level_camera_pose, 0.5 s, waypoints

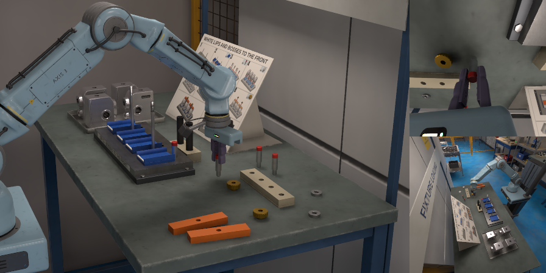R 33 642 1651, 0 100 0, -64 0 77, 15. Base. Camera 707, 0 33 94, 100 0 0
R508661663500600500436500577015 B500500500

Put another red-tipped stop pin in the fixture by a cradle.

R481640692500600500436500577000
